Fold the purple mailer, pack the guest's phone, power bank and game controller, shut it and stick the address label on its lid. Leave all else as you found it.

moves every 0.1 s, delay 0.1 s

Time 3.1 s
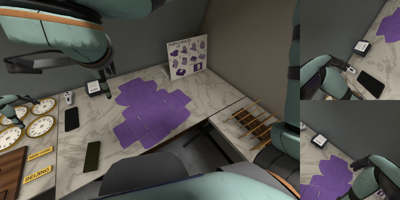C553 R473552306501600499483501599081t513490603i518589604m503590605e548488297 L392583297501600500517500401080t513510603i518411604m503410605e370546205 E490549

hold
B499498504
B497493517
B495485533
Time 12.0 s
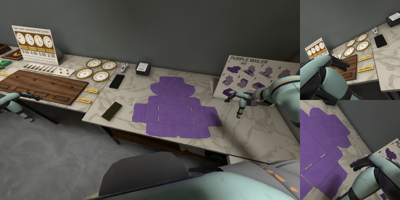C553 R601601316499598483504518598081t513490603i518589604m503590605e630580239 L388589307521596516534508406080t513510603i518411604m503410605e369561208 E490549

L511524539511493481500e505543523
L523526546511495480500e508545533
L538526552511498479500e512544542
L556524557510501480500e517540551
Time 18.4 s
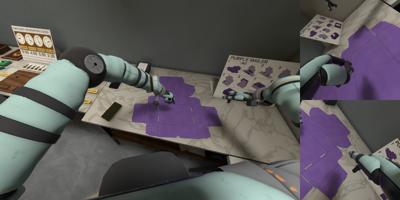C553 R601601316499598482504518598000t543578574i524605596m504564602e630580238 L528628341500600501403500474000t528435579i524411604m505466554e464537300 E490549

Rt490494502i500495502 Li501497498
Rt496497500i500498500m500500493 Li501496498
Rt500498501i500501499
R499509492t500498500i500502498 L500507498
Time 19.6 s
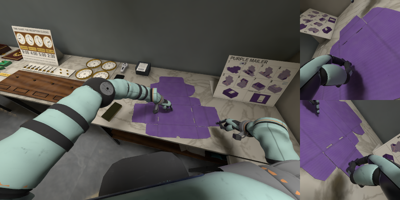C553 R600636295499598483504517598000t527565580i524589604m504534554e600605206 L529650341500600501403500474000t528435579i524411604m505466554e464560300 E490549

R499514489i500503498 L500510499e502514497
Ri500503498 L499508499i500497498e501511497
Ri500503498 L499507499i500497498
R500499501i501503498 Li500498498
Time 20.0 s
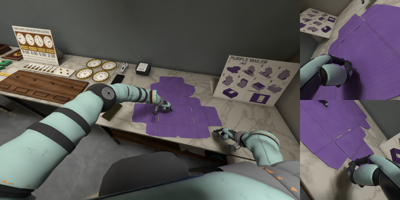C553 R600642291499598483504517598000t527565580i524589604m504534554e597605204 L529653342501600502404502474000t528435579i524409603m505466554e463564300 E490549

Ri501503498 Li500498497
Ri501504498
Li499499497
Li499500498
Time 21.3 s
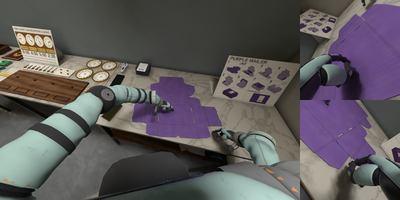C553 R600648291499598483504518598000t527565580i524589604m504534554e595607204 L529653342503600502404503474000t528435579i525406600m505466554e463565300 E490549

R499511500 L500509499i498503503
R499508501
R499507501i500503498 L501509498
R497506501i501503497
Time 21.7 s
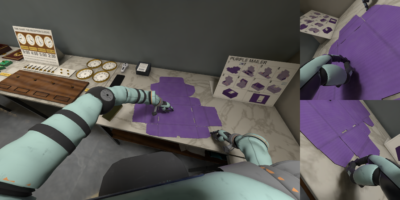C553 R600651292499599484504516599000t527565580i523589604m504534554e593608205 L530654342504600502404505474000t528435579i525405601m505466554e463566300 E490549

R496506502i501504497 Li498504503
R495506502498500500500i503503497 Li499505503
R494506502497500503500i503502497 Li499506503
R498507502498499516500i505500499 Li500508503
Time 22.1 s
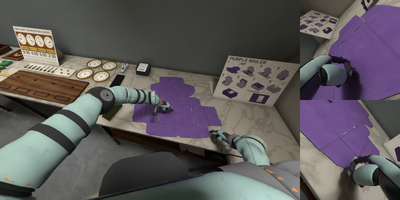C553 R598651292498599485505515599000t527565580i519593601m504534554e591609204 L530654342504600503404505474000t528435579i523405602m505466554e462566301 E490549

R502510502499498530500i507502499e523491506
R504511502498498537500i510504499e524493511 L501509500
R504512502498498538500i510499501e522497517
R502513503498498538500i506498502e519501522
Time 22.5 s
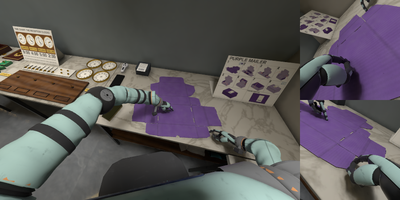C553 R599653292450586489498512599000t527565580i522596599m504534554e599605207 L529653343504600503404505474000t528435579i523405602m505466554e462566301 E490549

R502511503498497535500i506496502e516504526 Li501508502
R506503502497497522500i504495502
R510494502497498506500i502494503
R509490501497499488500i499497502
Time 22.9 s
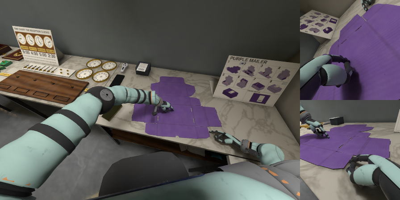C553 R601654291425565488492510599000t527565580i528592601m504534554e604605213 L530654342504600502404505474000t528435579i526404600m505466554e462566300 E490549

R504490499497499473500i497500501
R497491500497499465500i496501500e494492480
R492494501498500462500e487499483 Li498510503
R489498501498500461500e480507488
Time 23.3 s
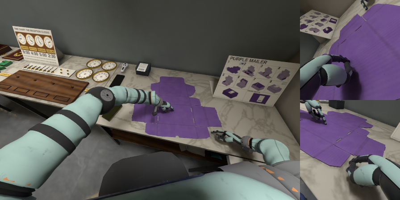C553 R602652291464592484499517599000t527565580i525592602m504534554e602602206 L530654342504600502404505474000t528435579i525404600m505466554e462566300 E490549

R487500502498500464500e475514494
R487502502499500477500
R489505502499500494500 Li499512504
R495508501499499514500i501498501 Li499513505
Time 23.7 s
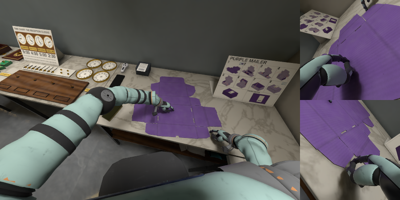C553 R598651292498599484505516599000t527565580i522594601m504534554e595606204 L530654342504600502404505474000t528435579i524403599m505466554e463566300 E490549

R502510500499498530500e520490504
R506512500499498537500e522492509 Li499514505
R505513500499499538500i504495502e519497515
R504513501498499538500i504494502e515503521 Li500514505
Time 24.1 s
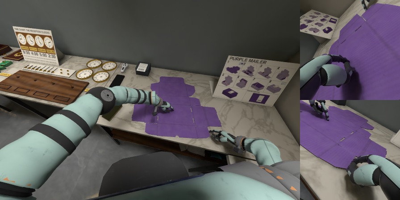C553 R598653292450586488497512599000t527565580i523597600m504534554e601603206 L530654342504600503404505473000t528435579i524405600m505466554e462566301 E490549

R502512502498498535500i504492503 Li500514505
R501508502498498521500 Li500515505
R501503501497499507500i499493503 Li499516505
Ri499493502 Li498517505
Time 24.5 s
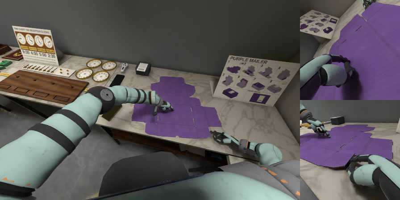C553 R598655292425565488492510599000t527565580i528593601m504534554e604605212 L530653342504600502404505474000t528435579i525405601m505466554e462566300 E490549

Ri498494502 Li498518505
R499501500i497494502
R497497500i496495502 Li498519506
R494493500499500499500i496495502 Li497519506
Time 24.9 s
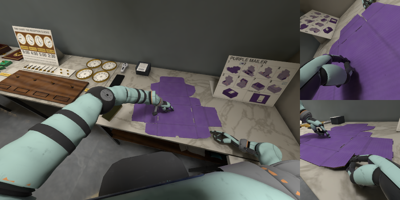C553 R598654292425565487492511599000t527565580i527590602m504534554e604605212 L530653342505600502404505473000t528435579i525406601m505466554e462566300 E490549

R493490500i496496501 Li497519505
R492487501500499498500i497499500 Li498517505
R488481502503497492500
R482475502506496485500i499500500
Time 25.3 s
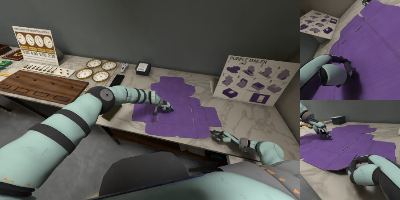C553 R595650292428568486491511599000t527565580i522587603m504534554e604603210 L530653342505600502404505474000t528435579i524407602m505466554e462566300 E490549

R475476503507495483500i500501500e492496485 Li498517504
R472480503507494483500i501502500e490501490
R470488503506493483500i501502499e488505493
R467496503506493484500i502503499e484509497 Li498517504
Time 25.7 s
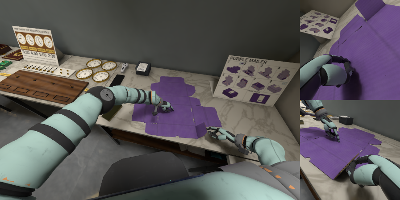C553 R583641292453588490484503599000t527565580i522589603m504534554e600602203 L530653342505600502404505473000t528435579i524406602m505466554e462566300 E490549

R469505504506492485500i502504499e480513499 Li498518504
R472513504505492486500i503504499
R476520504504492486500i503503499 Li498520504
R484520503503494489500
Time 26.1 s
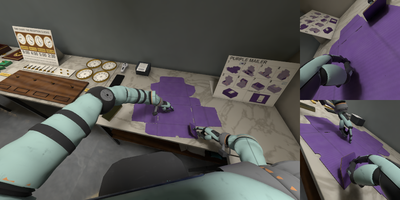C553 R572646294472596493475500597000t527565579i523593602m504534554e593607203 L530653342505600502404505474000t528435579i524406601m505466554e462566300 E490549

R502502501500500501500
R520483498496506512500e521488499 Li497521505
R530478497494508516500e528483499 Li497521505
R532482497494509517500e526482498
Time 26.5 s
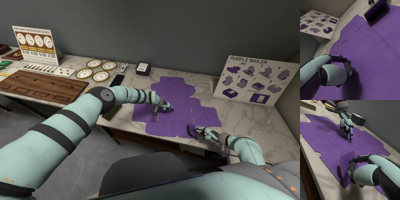C553 R576645293467594492477500597000t527565579i525594601m504534554e593607203 L530653342505600502404505474000t528435579i524406601m505466554e462566300 E490549

R527492491493510518500i499499500e516484494 Li497522505
R519503484491512519500e504488489
R506512477490514519500e491492483
R492515473489514518500e481495479
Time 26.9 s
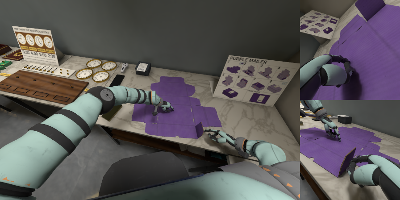C553 R584644286437577490495510599000t527565579i524593602m504534554e598599198 L530653342505600502404505474000t528435579i524407601m505466554e462566300 E490549

R481512477491512515500 Li498522505
R475508485494508510500
R483504493497504505500
Li498523505
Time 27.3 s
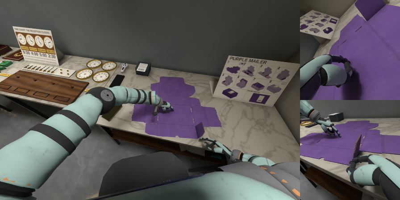C553 R576648279424565492506519598000t527565579i524593602m504534554e589599192 L530654342505600502404505473000t528435579i524406601m505466554e462566300 E490549

R499499502499500500500
Li497524505
R500499501
R500498502
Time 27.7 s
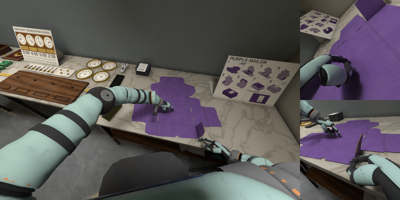C553 R576648279424565492506520598000t527565579i524593602m504534554e589599192 L530653342505600502404505473000t528435579i524407602m505466554e462566300 E490549

R500495509500500502500 Li498524505
R500492517500500504500
R500487518500500506500
R500483517500500508500i500502500
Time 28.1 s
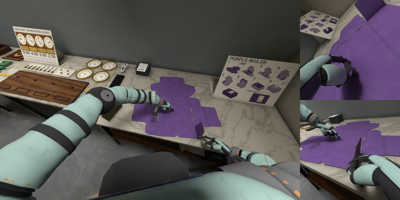C553 R576644284421560492505520598000t527565579i524588603m504534554e594600196 L530653342505600502404505473000t528435579i524407602m505466554e462566300 E490549

R500483519500500510500i500504499 Li498525505
R499484521501500510500e511507516
R499487522501500510500i501509497e508509517
R499489523500500509500i501511496e509508519 Li498525504
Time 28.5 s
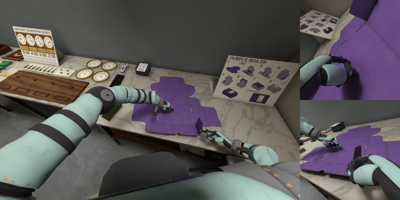C553 R576637291413548492501519598000t527565579i524584605m504534554e599602202 L530653342505600502404505473000t528435579i524407602m505466554e462566300 E490549

R499491525500500508500i500513495
R499495526499500506500i499513495
R499498527499500504500i499512495
R499501527499501502500i498510496
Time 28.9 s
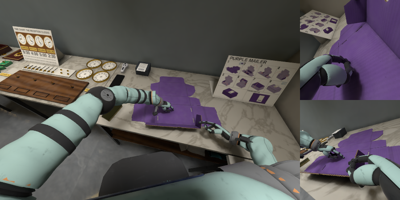C553 R575634302408539492499518598000t527565579i526592602m504534554e603605212 L530653342505600502404505473000t528435579i524408602m505466554e462566300 E490549

R500503526499501501500i497507497
R499503521i496505498
R495499501
R492496480i496503499
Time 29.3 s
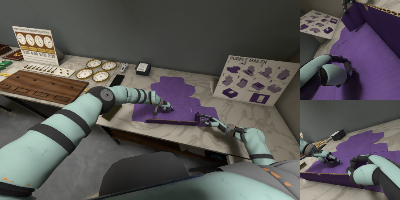C553 R575634307408538492500518598000t527565579i525598599m504534554e604607216 L530653342505600502404505473000t528435579i525408602m505466554e462566300 E490549

R490497470499500498500i497502499e489493470
R491499468499500495500e487491469
R497501469499500488500i501495502e490486469
R504503469499500483500i502493503
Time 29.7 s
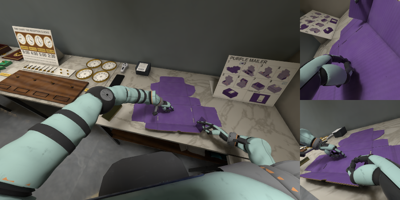C553 R572634294412548493502519598000t527565579i522599599m504534554e599602203 L530653342505600502404505473000t528435579i524408602m505466554e462566300 E490549

R510505471499499486500
R515506475499499492500
R523504485499500496500
R528501497500499497500
